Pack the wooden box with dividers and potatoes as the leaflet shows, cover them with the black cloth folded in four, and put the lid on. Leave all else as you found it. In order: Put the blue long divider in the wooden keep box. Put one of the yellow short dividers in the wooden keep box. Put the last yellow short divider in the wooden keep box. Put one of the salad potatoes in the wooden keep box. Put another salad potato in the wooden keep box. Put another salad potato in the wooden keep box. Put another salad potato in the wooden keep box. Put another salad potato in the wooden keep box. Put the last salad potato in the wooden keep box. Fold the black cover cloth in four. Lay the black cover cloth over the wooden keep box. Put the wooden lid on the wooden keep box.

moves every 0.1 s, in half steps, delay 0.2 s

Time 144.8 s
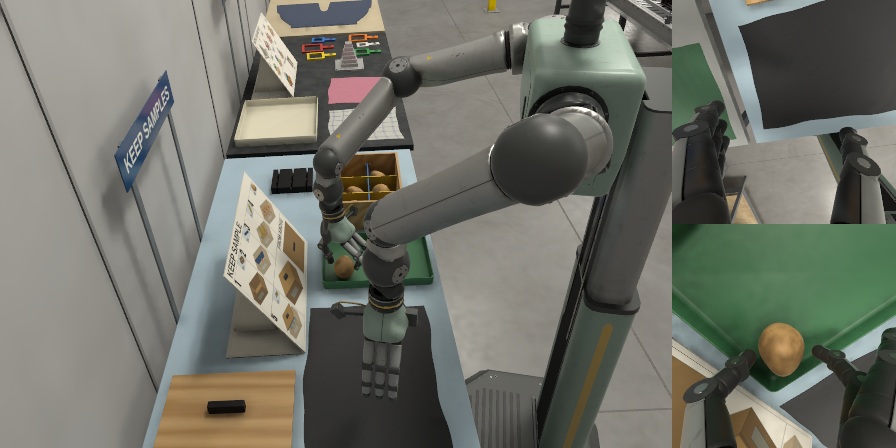C537 R497752539512599493585486450065t500458645i523602629m500541647r477603629e539637579 L518706419501600500522499598126t500576645i523426647m500426647r477426647e558580384

hold
Rt500502500m500498500
Rt500505500m500495500
Rt500509500m500491500
Rt500511500m500489500
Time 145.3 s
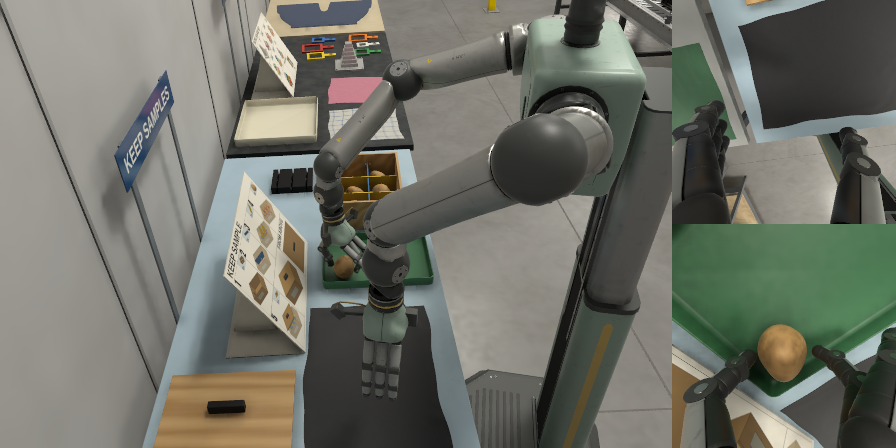C537 R497753539512599493585486449064t500458645i523602629m500540647r477603629e539638579 L518706419501600500522499598126t500576645i523426647m500426647r477426647e558580384

Rt500501500m500499500
Rt500507499i500498502m500487497r500498502
Rt500519495i500494505m500468489r500494505
Rt500531489m500454479
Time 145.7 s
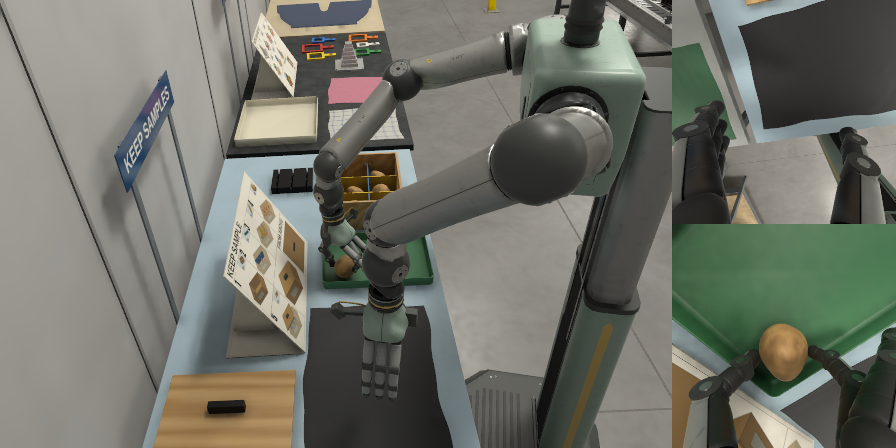C537 R497753539512599493585486449053t500464645i523602629m500535647r477603629e539638579 L518706419501600500522499598126t500576645i523426647m500426647r477426647e558580384

Ri500494505m500457481r500494505
Rt500534488i500494505m500455479r500494505
Rt500533489i500494505m500454479r500494505
Ri500493505r500493505
